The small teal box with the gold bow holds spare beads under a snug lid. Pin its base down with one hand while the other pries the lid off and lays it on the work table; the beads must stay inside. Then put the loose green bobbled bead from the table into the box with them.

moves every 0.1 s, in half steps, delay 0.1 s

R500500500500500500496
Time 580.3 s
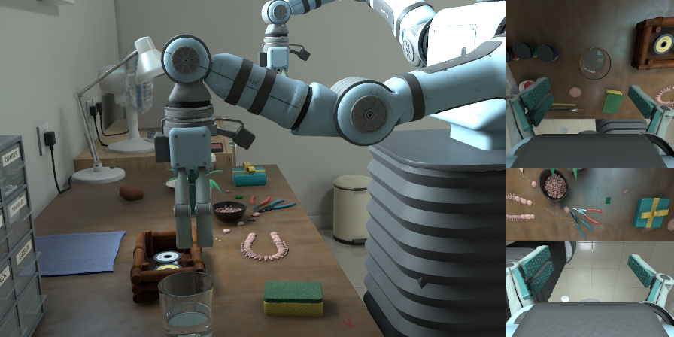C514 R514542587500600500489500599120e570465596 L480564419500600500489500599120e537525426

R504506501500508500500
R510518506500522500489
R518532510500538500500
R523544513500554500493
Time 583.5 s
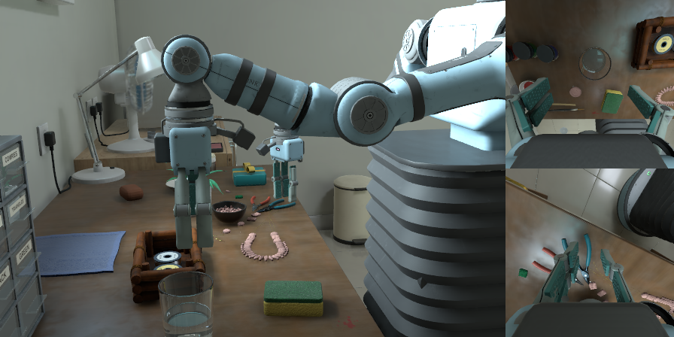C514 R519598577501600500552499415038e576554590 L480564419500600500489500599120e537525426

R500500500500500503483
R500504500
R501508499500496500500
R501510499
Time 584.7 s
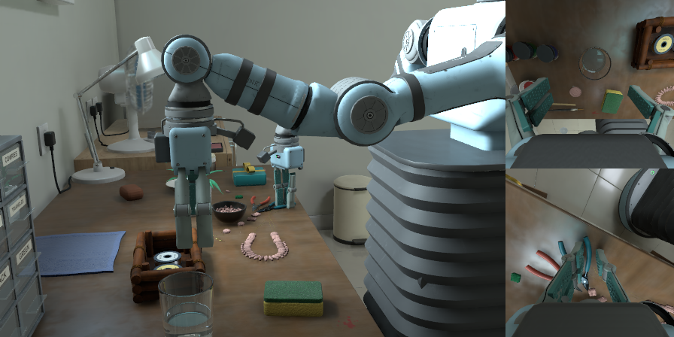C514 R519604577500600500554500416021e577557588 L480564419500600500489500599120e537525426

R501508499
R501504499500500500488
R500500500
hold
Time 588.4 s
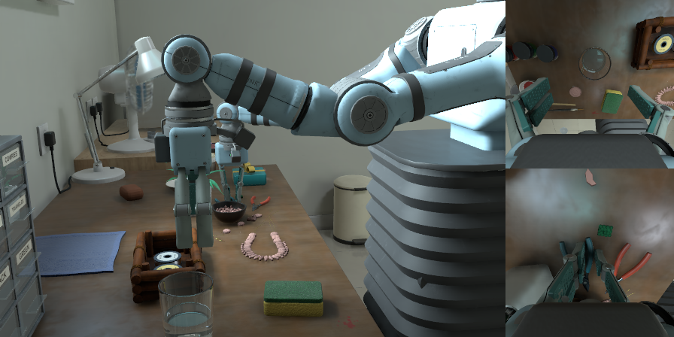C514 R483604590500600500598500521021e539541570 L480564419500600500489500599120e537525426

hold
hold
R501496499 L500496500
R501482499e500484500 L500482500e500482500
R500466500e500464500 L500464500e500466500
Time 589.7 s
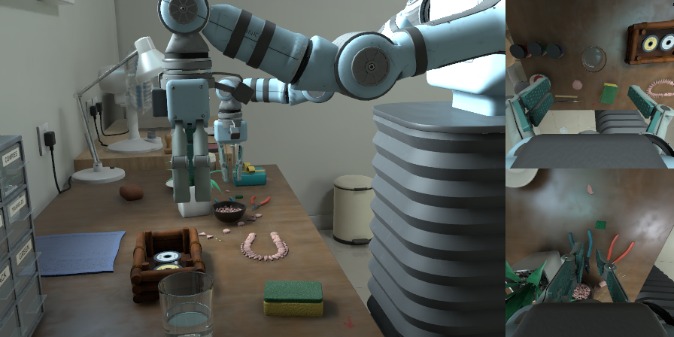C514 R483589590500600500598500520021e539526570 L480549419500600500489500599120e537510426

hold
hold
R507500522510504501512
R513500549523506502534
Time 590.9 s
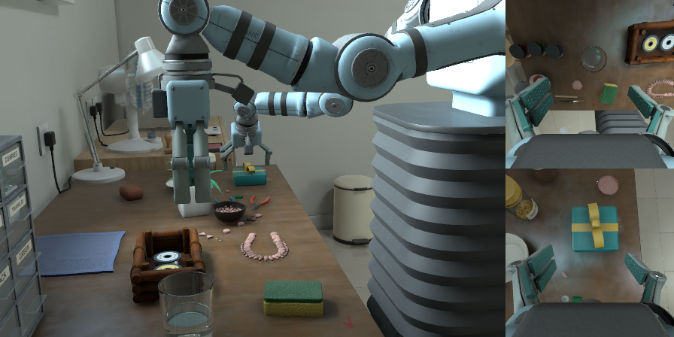C514 R492590630495579561599499510120e553537576 L480549419500600500489500599120e537510426

R506498529520498505500
R502498510
hold
hold
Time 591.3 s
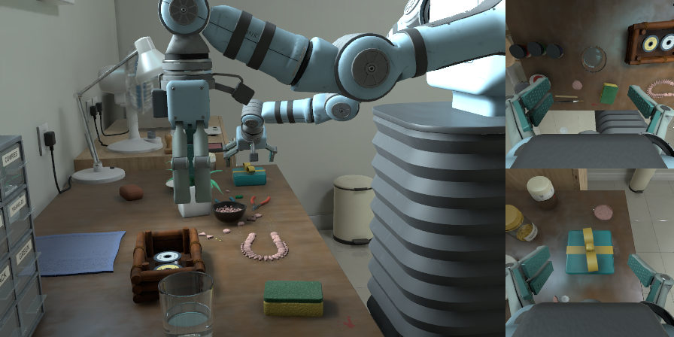C514 R493589635492571570599500511120e554538577 L480549419500600500489500599120e537510426

R503512500
R503526500501498499495
R503536500
R501540499500500500492
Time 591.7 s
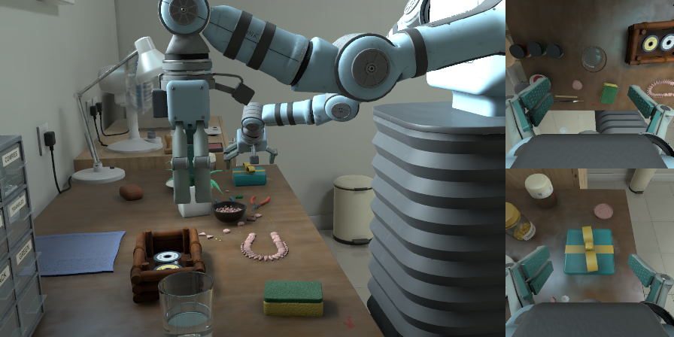C514 R494593635492571570599499512117e553538575 L480549419500600500489500599120e537510426

R501536499
R499526499
R499514499
hold
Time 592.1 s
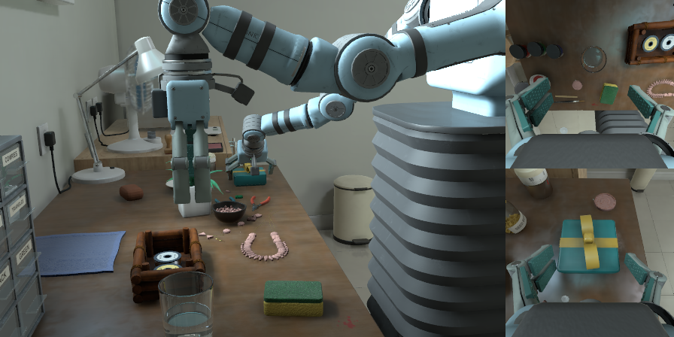C514 R494600635492571570599499512112e549537572 L480549419500600500489500599120e537510426

hold
R501498501500500500484
hold
hold
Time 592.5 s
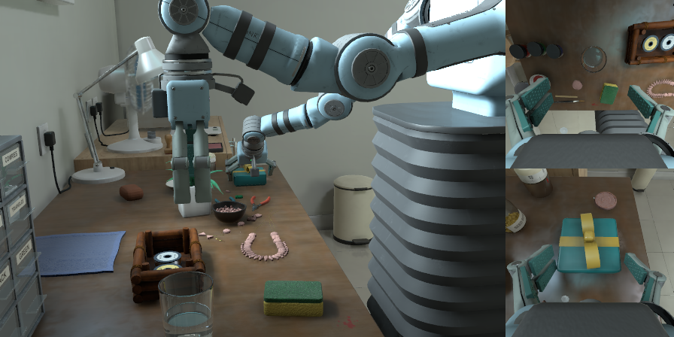C514 R494600635492571570599500512101e550537573 L480549419500600500489500599120e537510426

hold
hold
R501496499
R501490499500500500496
hold
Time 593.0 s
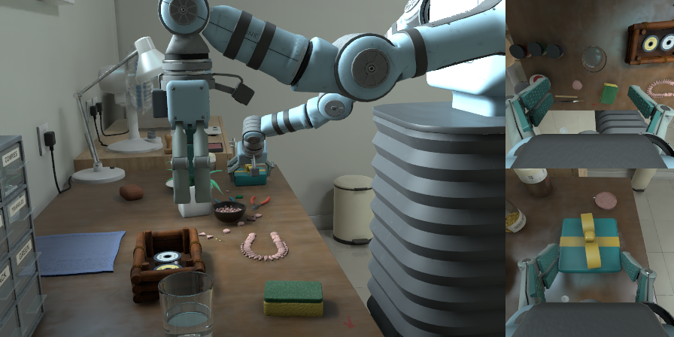C514 R494599635492571570599500512099e551538573 L480549419500600500489500599120e537510426

R500496500
hold
hold
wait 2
R511498494
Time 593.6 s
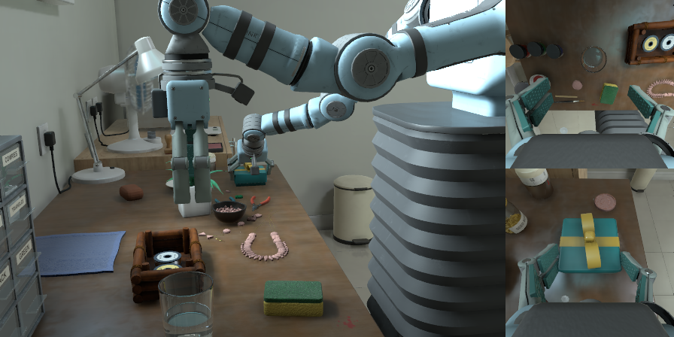C514 R494599635492571570599500512099e551538573 L480549419500600500489500599120e537510426

R525498487
R540500479501502501500
R554500470500504500500
R562500464
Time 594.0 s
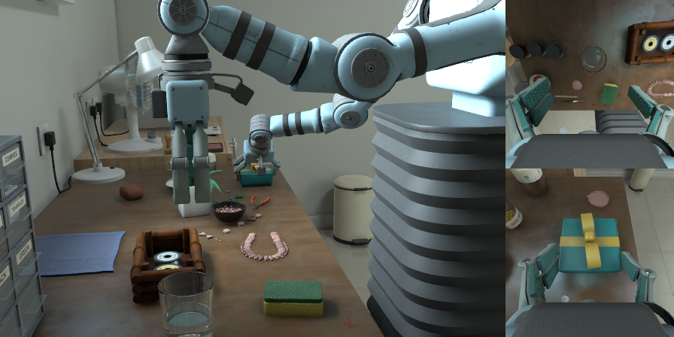C514 R501598630492571570599501511099e563545576 L480549419500600500489500599120e537510426

R566500459499504499500
R567500455
R562500451
R553502443500500497500
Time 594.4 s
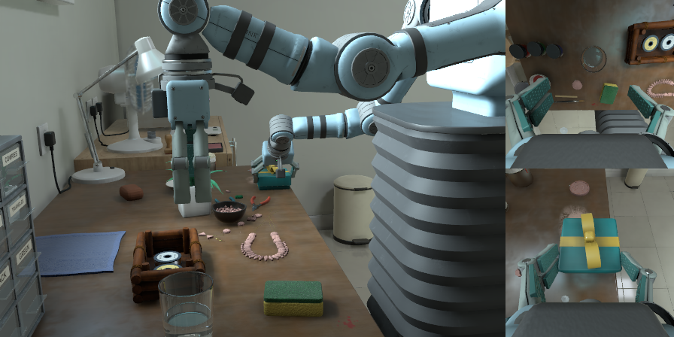C514 R515598621492571570599501510099e579550579 L480549419500600500489500599120e537510426

R543502434
R530502427501498499500
R521502422
R515502420500498500500
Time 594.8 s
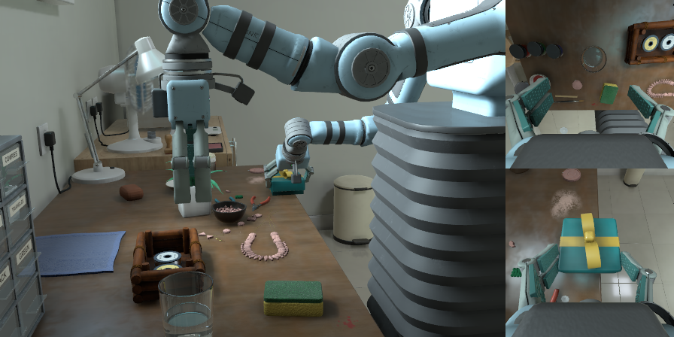C514 R522598605491570570599500512099e587555572 L480549419500600500489500599120e537510426

R511502416
R508500416499504499500
R507500417499508499500
R508500422500500500500
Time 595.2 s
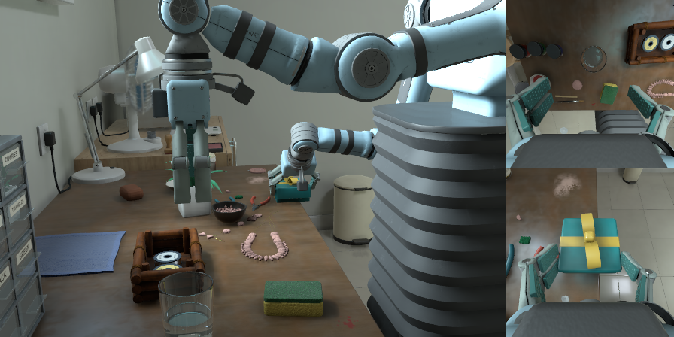C514 R524598588493571570599500510099e587561555 L480549419500600500489500599120e537510426

R512502430500488500500
R516502450500468500500
R518502471500448500500
R518500489500438500500
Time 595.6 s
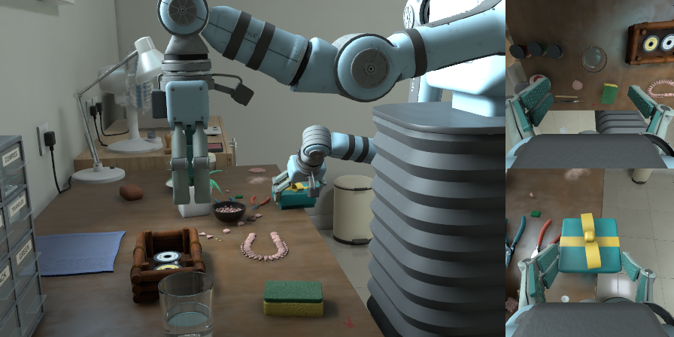C514 R527598577477571567595500532099e599563547 L480549419500600500489500599120e537510426

R517500499500436500500
R514500505500436500500
R510500506500438500500
R509500511500436500500
